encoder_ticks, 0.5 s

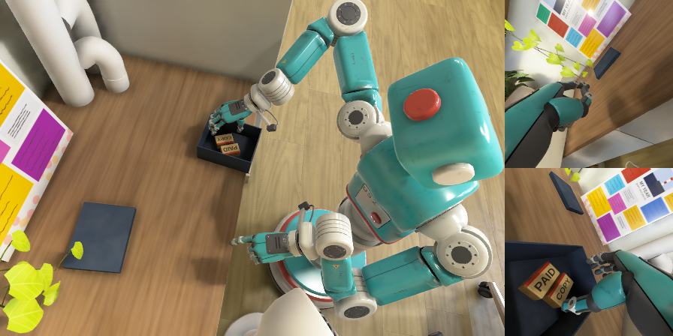R joints 61 123 -62 140 47 -35 69, 302 -320 72, 18 -5 -98, 95 -23 19, 56, tips 10 -3 82, 14 63 83, 3 63 83, -9 60 80, -19 59 71. L joints 56 -2 -36 124 9 -104 22, 390 -36 106, 28 -13 -95, -86 41 -31, 0, tips 22 -52 62, 19 -73 80, 4 -26 42, -6 -25 39, -15 -25 36. Torso joints 101. Camera 537 60 725, -33 -35 -88, -87 48 13
2738,3442,1344,3639,2584,1651,2829,56,10,-3,82,14,63,83,3,63,83,-9,60,80,-19,59,71,2688,2023,1642,3454,2153,860,2302,0,22,-52,62,19,-73,80,4,-26,42,-6,-25,39,-15,-25,36,101

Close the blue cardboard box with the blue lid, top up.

2700,3149,1509,3549,2415,1476,2769,63,10,-8,81,14,70,82,3,70,83,-9,70,80,-19,67,68,2688,2023,1642,3454,2153,859,2302,0,22,-52,62,19,-73,80,3,-27,42,-6,-25,39,-15,-25,36,101
